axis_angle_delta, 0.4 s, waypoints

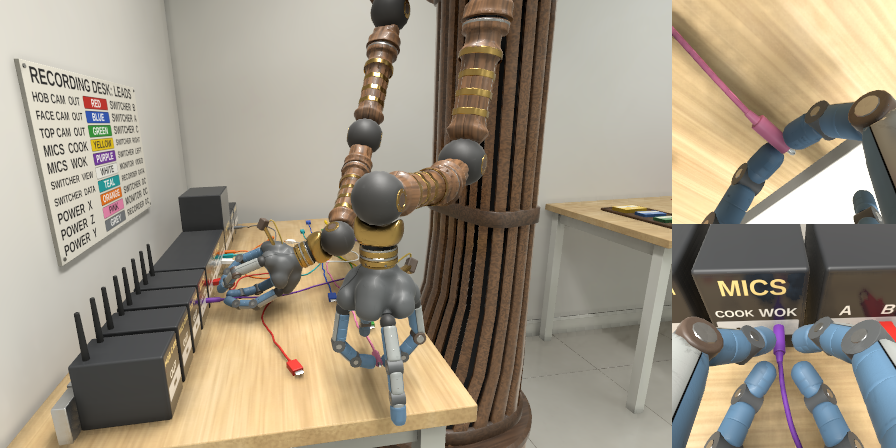R 705 138 59, 89 -23 -39, -44 -62 -65, 26, tips 0 -23 179, 23 0 179, 0 23 179, -23 0 179. L 503 516 41, 0 1 -100, -97 23 0, 8, tips 0 13 162, 120 0 175, 0 -14 162, -116 0 177. Base. Camera 764 1042 436, -33 -91 -25, -94 35 -3

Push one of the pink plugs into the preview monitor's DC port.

right position: 0.0 0.0 0.0; rotation: 0.33 -0.93 0.15 0.4; gripper: 2.6; index: 0.1 0.0 0.0; middle: 0.0 0.0 0.0; ring: 0.0 0.0 0.0
left position: 0.0 0.0 0.3; rotation: -0.67 0.74 0.05 0.2; gripper: 0.0; thumb: 0.0 -0.3 -0.2; index: -0.4 0.0 0.1; middle: 0.0 0.4 -0.3; ring: 0.1 0.0 0.0
base: 0.0 0.0 0.0
